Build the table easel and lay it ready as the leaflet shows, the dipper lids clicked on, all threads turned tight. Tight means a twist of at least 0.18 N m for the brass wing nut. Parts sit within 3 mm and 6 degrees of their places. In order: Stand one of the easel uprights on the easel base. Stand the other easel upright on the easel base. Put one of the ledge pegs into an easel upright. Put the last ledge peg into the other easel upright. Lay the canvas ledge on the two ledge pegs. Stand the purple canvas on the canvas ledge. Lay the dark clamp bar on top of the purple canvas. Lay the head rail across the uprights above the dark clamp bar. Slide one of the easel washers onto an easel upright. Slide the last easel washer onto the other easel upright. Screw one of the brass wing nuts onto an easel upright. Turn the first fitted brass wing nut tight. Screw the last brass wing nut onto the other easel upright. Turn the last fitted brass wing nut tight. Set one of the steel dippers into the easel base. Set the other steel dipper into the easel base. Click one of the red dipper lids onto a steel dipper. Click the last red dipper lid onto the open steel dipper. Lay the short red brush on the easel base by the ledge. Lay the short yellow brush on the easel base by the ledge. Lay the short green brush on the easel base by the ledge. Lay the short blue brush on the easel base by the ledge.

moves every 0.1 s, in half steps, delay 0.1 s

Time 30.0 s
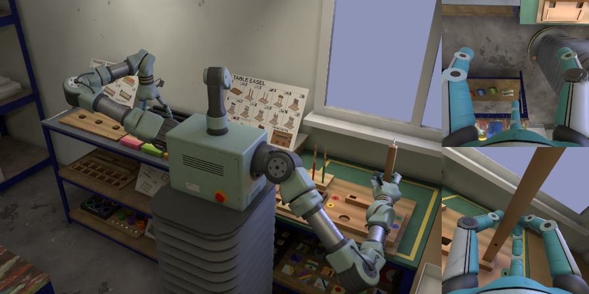C530 R651730584544499590590504456016t500470646i508506644m498507645e590732470 L422693654500600500600500497142t500582647i571459647m429459647e368645610

hold
hold
R499502498
R499508498
R499518498
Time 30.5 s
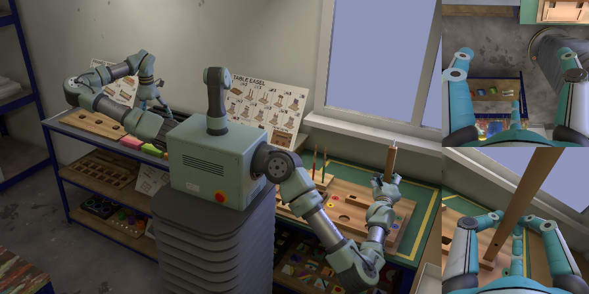C530 R651731584544499590590505456016t500470646i509506644m498507645e590732471 L422694654500600500600500497142t500582647i571459647m429459647e368645610

R499528498
R499534498
R499536498
R499530498
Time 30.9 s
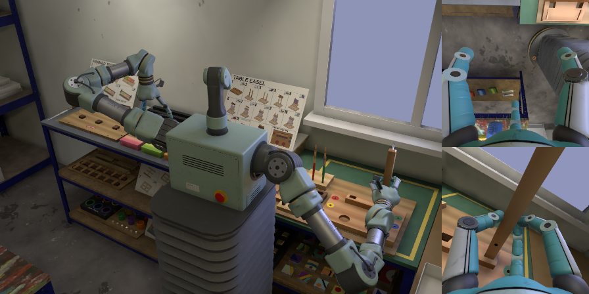C530 R651736584544499590590505456016t500470646i509506644m498507645e589733471 L422694654500600500600500497142t500582647i571459647m429459647e368645610

R497524499
R499518498
hold
hold
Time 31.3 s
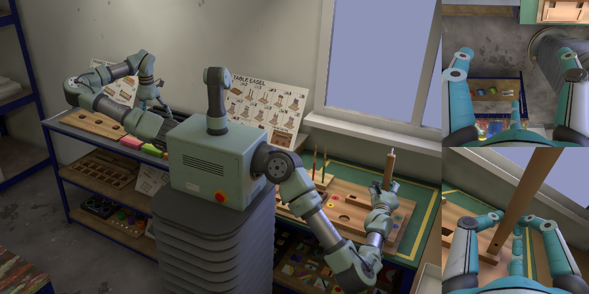C530 R651740584544499590590505456016t500470646i509506644m498507645e589734472 L422694654500600500600500497142t500582647i571459647m429459647e368645610

Rt500513495i489492493m511490491
R498500496t500505499i496497498m504496498
Rt500499500i501500500m499500500
Rt500498500i502501500m498501500
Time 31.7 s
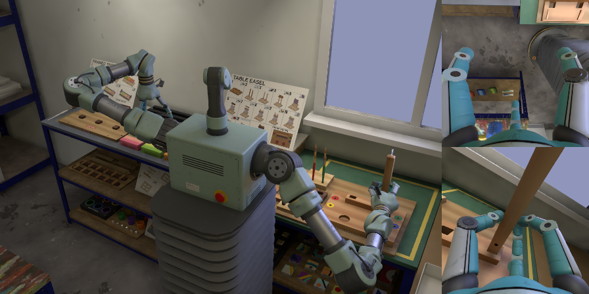C530 R651740584544499590590505456018t500468647i510507644m497507645e589734472 L422694654500600500600500497142t500582647i571459647m429459647e368645610

Rt500497500i502502500m497501500
Rt500496500i503502500m497502500
Rt500496499i511505501m485505500
Rt500499500i511505502m480507501
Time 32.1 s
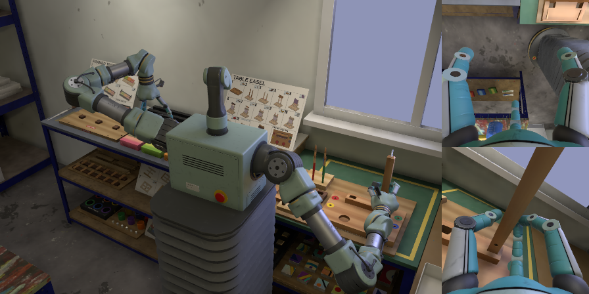C530 R651740584544499590590505456028t500464647i514510645m491510645e589734471 L422694654500600500600500497142t500582647i571459647m429459647e368645610

Rt500503500i509504502m484505501
Rt500505500i505502501
Rt500506500m497500500
Rt500505500i502501500
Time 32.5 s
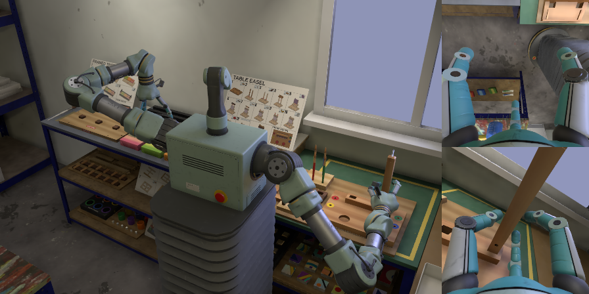C530 R651740584544499590590505456042t500468647i523514646m476515646e589734471 L422694654500600500600500497142t500582647i571459647m429459647e368645610

hold
hold
R496498493
R493498483
R488498473t500502499
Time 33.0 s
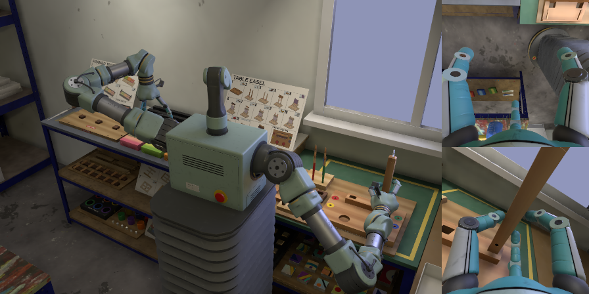C530 R650740584544499590590505456041t500471647i524514646m476514646e588733471 L422694654500600500600500497142t500582647i571459647m429459647e368645610

R481500465
R470502461497498506500t500501500
R457506462493498513500t500497500i502501500m498501500
R441510470486496525500
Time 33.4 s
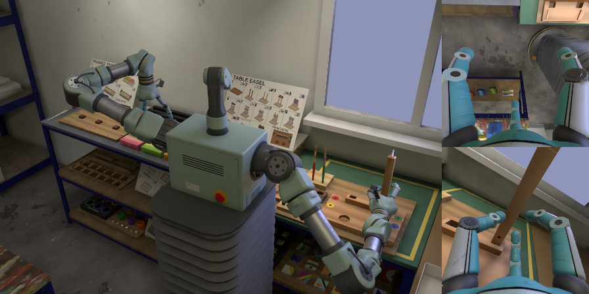C530 R646741578543502590590507456041t500472646i525514646m475514646e585730465 L422693654500600500600500497142t500582647i571459647m429459647e368645610

R425510483479494534500
R410506496470490545500
R396502505462488552500
R398496509456488555500
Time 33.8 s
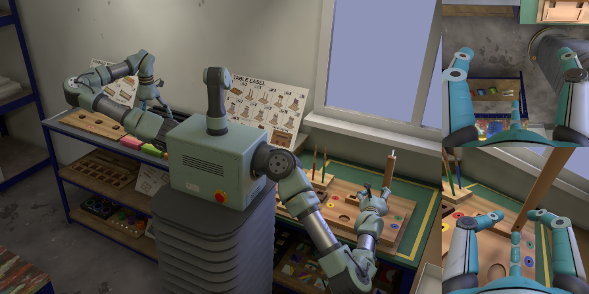C530 R633743577536524590588521458045t500469646i526515646m474515646e582727460 L422694654500600500600500497142t500582647i571459647m429459647e368645610

R409492507456494553500
R436492502456504550500
R461494496460518548500
R493498486465532546500
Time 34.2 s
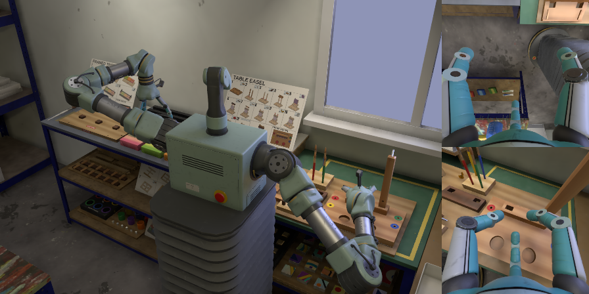C530 R620743578525554580580536451045t500469646i526515646m474515646e591722462 L422694654500600500600500497142t500582647i571459647m429459647e368645610

R512500480472546542500
R525504475477554542500
R529506473480558540500
R529508473483554536500
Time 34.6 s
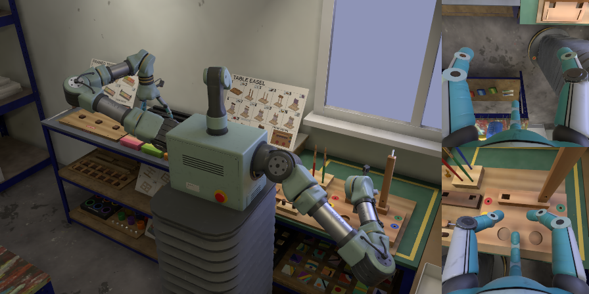C530 R623744574530571564553543427045t500469646i526515646m474515646e599719468 L422694654500600500600500497142t500582647i571459647m429459647e368645610

R524508476485548528500
R517508480489536522500
R510504485492526515500
R506502490496516509500
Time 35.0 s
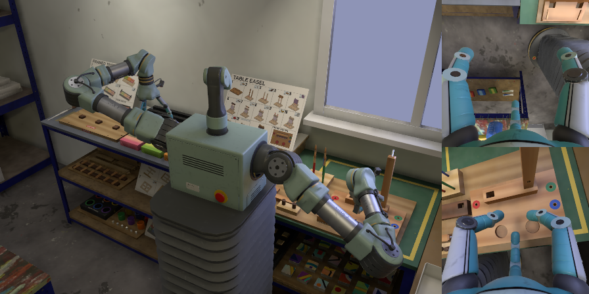C530 R626746570532579551528544415045t500469646i526515646m474515646e605716472 L422694654500600500600500497142t500582647i571459647m429459647e368645610

hold
hold
hold
hold
B500502500
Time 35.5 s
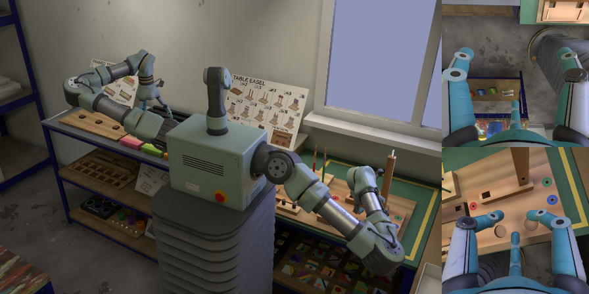C530 R627746570533581549524543413045t500469646i526515646m474515646e605716472 L422693654500600500600500497142t500582647i571459647m429459647e368645610

B501509501
B502518503
B502528505
B503538506
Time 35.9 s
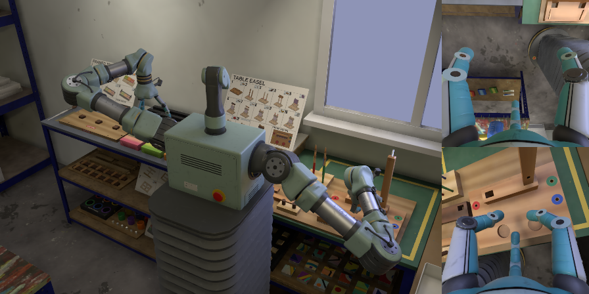C530 R622747574532581550525544414045t500469646i526515646m474515646e601716477 L416693657500600500600500497142t500582647i571459647m429459647e362645613

B504546507
B505553508
B505558508
B505563509
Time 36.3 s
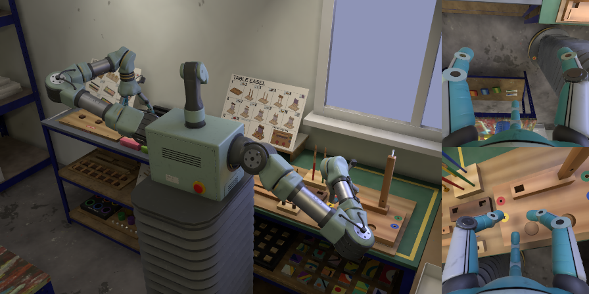C530 R603746590531581551527543414045t500469646i526515646m474515646e584716492 L395693669500600500600500500142t500582647i571459647m429459647e342645623

B505565510
B506567510
B506567510
B505565510
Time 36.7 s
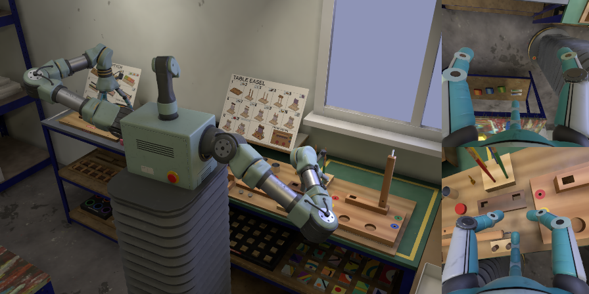C530 R578746610530581551530543415045t500469646i526515646m474515646e562716511 L368693682500600500600500502142t500582647i571459647m429459647e317645635

B505562510
B505557509
B504551508
B503544506
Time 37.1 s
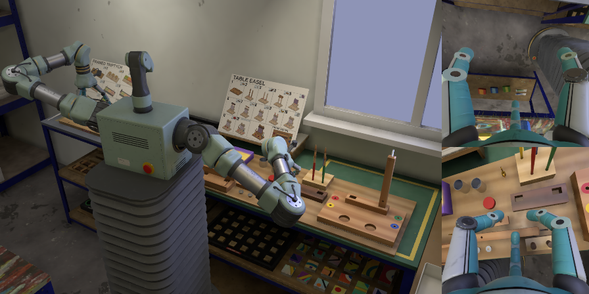C530 R555746626529581552532543416045t500469646i526515646m474515646e543716527 L344694693501600500600499505142t500582647i571459647m429459647e295645644

B503536505
B503526504
B502516503
hold
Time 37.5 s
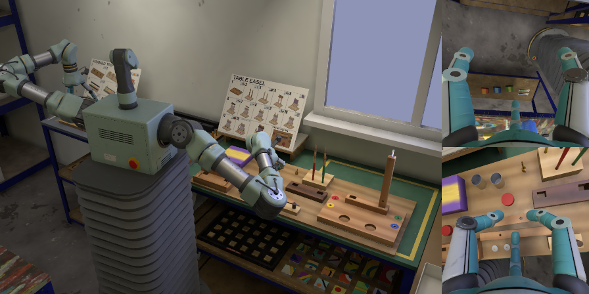C530 R545746634528581552533543416045t500469646i526515646m474515646e533716535 L332694698501600500600499506142t500582647i571459647m429459647e284645649

hold
hold
hold
hold
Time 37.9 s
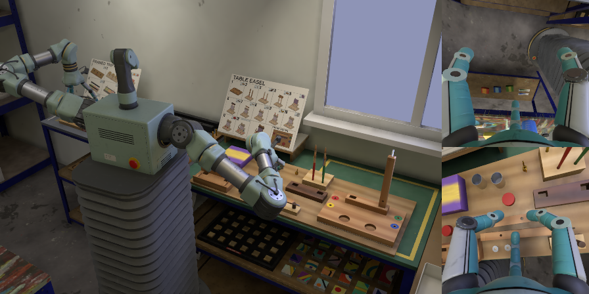C530 R546747633527581553533544416045t500469646i526515646m474515646e533716535 L333693697500600500600500506142t500582647i571459647m429459647e283645649

hold
hold
hold
hold
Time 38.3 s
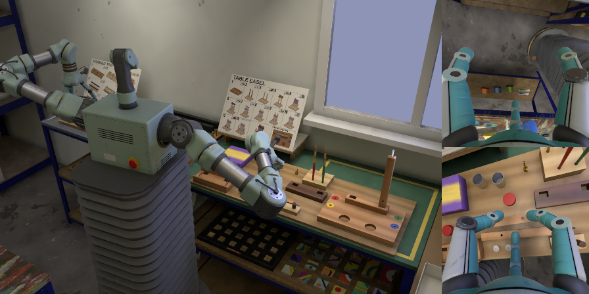C530 R545746634528581552533543416045t500469646i526515646m474515646e533716535 L332694698500600500600500506142t500582647i571459647m429459647e283645649

R502500495499506503500
R501504493497512506500
R502508490493522513500
R503514485488530520500
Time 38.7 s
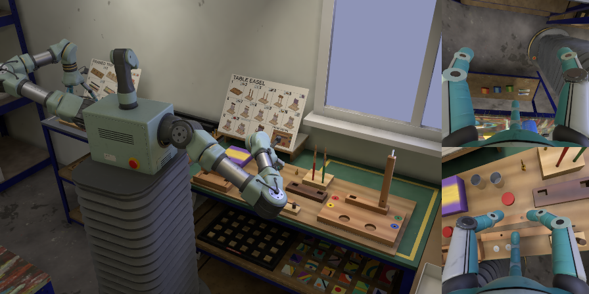C530 R545747633528582550527543414045t500469646i526515646m474515646e534715536 L333693698500600500600500506142t500582647i571459647m429459647e283645649

R503520480484542526500
R501526477483550532500e533470532
R499534476480556535500e541452535
R496538475478558536500e542446537
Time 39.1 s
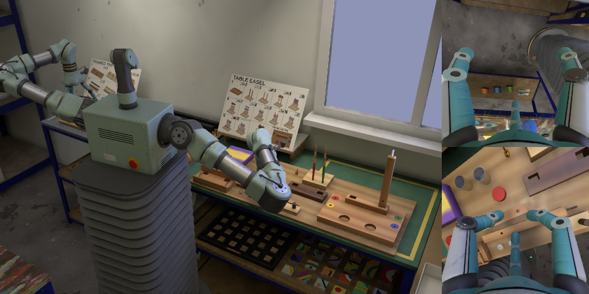C530 R545752630525590535497537407045t500469646i526515646m474515646e539711540 L333694698500600500600500506142t500582647i571459647m429459647e283645649

R492542477477560537500e539452540
R491544478478560535500e527476538
R488542481480554531500e516498535
R488538486483546527500e510508527
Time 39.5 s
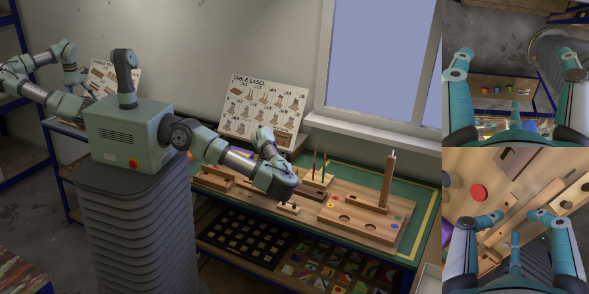C530 R544759626514598517460521411045t500469646i526515646m474515646e544706546 L333693698500600500600500506142t500582647i571459647m429459647e283645649

R490528489488534520500e507508521
R492520493492524515500e504504516
R494510494496514509500
R496504497
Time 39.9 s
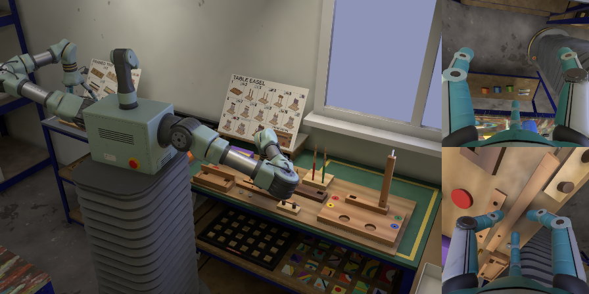C530 R542764624507599509444511418045t500469646i526515646m474515646e545707549 L333693698500600500600500506142t500582647i571459647m429459647e283645649

hold
hold
hold
R501504497
R501514497
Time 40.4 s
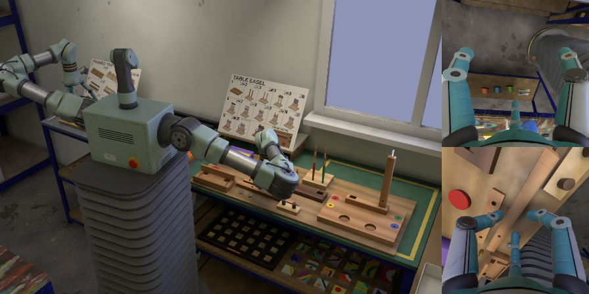C530 R542764624506599509443510418045t500469646i526515646m474515646e545707549 L333693698500600500600500506142t500582647i571459647m429459647e283645649

R501528497
R499540498
R498542496
R498538496
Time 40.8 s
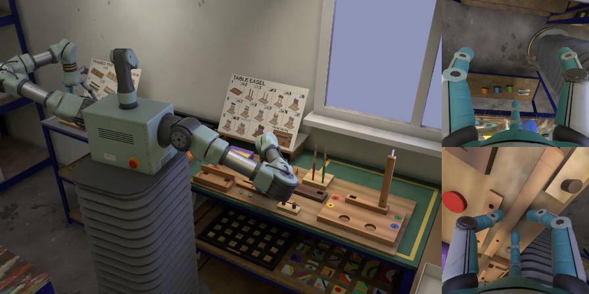C530 R542770624506599509443510418045t500469646i526515646m474515646e544710549 L333693698500600500600500506142t500582647i571459647m429459647e283645649

R499526498
R499516498
R499508498
hold
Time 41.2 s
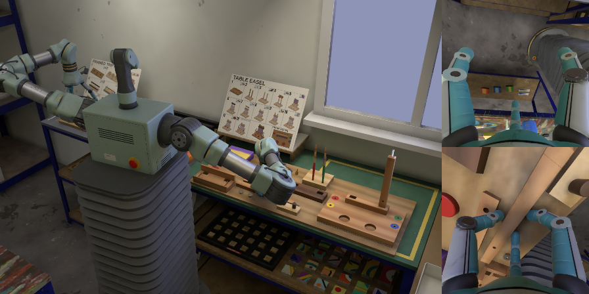C530 R542774624506599509443511418045t500469646i526515646m474515646e543712549 L333693698500600500600500506142t500582647i571459647m429459647e283645649

hold
hold
Rt500504500i496498500m504498500
hold
Rt500504500i496498500
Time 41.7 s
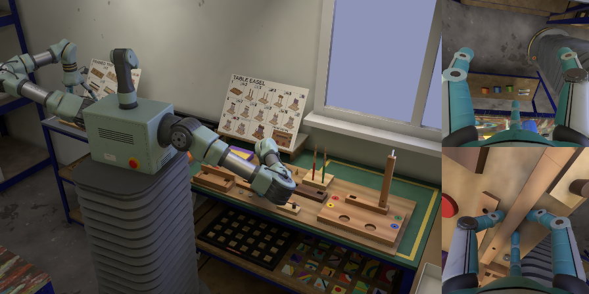C530 R542774624506599509443511418040t500472646i524514646m476514646e543713549 L333693698500600500600500506142t500582647i571459647m429459647e283645649

Rt500499500i496498500m504498500
Ri496498500
Ri496497500m504498500
Ri496497500m504497500
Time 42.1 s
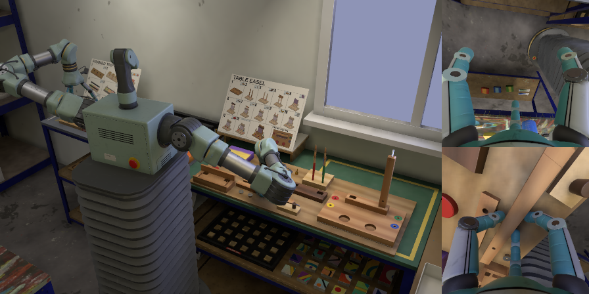C530 R542774624506599509443511418035t500471646i520512647m480512646e542713549 L333693698500600500600500506142t500582647i571459647m429459647e283645649

Ri496497500m504497500
Ri496497500m504497500
Ri500499500m504497500
Rt500500501m504497500
